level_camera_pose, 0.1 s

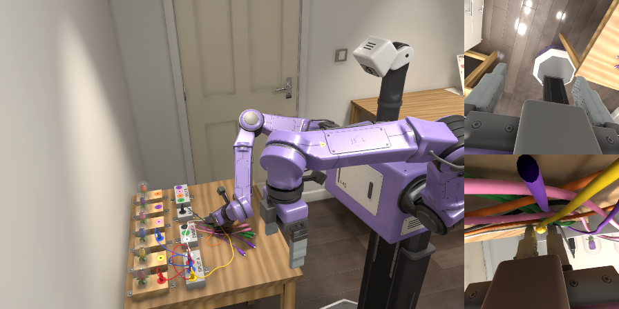R -135 861 1086, -61 57 54, -67 -1 -75, 18. L 78 500 534, 0 100 0, -36 0 93, 94. Base. Camera 882, -3 47 88, 100 6 0
R466715522439557554433499425018 L519625384500600500464500593094 B500500500

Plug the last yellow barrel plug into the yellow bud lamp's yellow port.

R466715522439557554433499425003
